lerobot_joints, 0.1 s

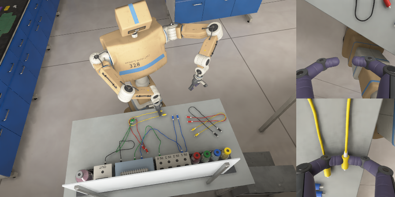R joints 77 -10 -119 79 -54 -11 18, 310 9 1, 4 13 -99, -95 32 0, 6, tips 0 -12 129, 0 11 130. L joints 113 39 -126 111 -65 16 -98, 337 295 171, -13 -3 -99, 24 -97 0, 21, tips 0 19 130, 0 -19 131. Torso joints 569. Base. Camera 989 -299 1312, -53 18 -83, 44 89 -9
{"right_j1.pos": 77.0, "right_j2.pos": -9.8, "right_j3.pos": -119.2, "right_j4.pos": 79.3, "right_j5.pos": -53.7, "right_j6.pos": -10.8, "right_j7.pos": 17.6, "right_grip.pos": 5, "right_thumb_x.pos": 0.0, "right_thumb_y.pos": -11.7, "right_thumb_z.pos": 128.9, "right_index_x.pos": 0.0, "right_index_y.pos": 10.7, "right_index_z.pos": 129.8, "left_j1.pos": 112.9, "left_j2.pos": 39.2, "left_j3.pos": -126.3, "left_j4.pos": 111.1, "left_j5.pos": -64.9, "left_j6.pos": 16.0, "left_j7.pos": -98.1, "left_grip.pos": 17, "left_thumb_x.pos": 0.0, "left_thumb_y.pos": 19.4, "left_thumb_z.pos": 130.2, "left_index_x.pos": 0.0, "left_index_y.pos": -18.6, "left_index_z.pos": 130.6, "t1.pos": 568.5, "forward.pos": 0.0, "left.pos": 0.0, "turn_left.pos": 0.0}

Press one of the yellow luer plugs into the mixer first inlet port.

{"right_j1.pos": 82.2, "right_j2.pos": -7.0, "right_j3.pos": -114.5, "right_j4.pos": 86.2, "right_j5.pos": -57.7, "right_j6.pos": -8.8, "right_j7.pos": 20.8, "right_grip.pos": 0, "right_thumb_x.pos": 0.0, "right_thumb_y.pos": 7.0, "right_thumb_z.pos": 115.0, "right_index_x.pos": 0.0, "right_index_y.pos": -18.1, "right_index_z.pos": 106.2, "left_j1.pos": 112.9, "left_j2.pos": 39.2, "left_j3.pos": -126.3, "left_j4.pos": 111.1, "left_j5.pos": -64.9, "left_j6.pos": 16.0, "left_j7.pos": -98.0, "left_grip.pos": 17, "left_thumb_x.pos": 0.0, "left_thumb_y.pos": 19.6, "left_thumb_z.pos": 130.3, "left_index_x.pos": 0.0, "left_index_y.pos": -18.9, "left_index_z.pos": 130.8, "t1.pos": 568.6, "forward.pos": -0.3, "left.pos": -0.1, "turn_left.pos": 0.0}
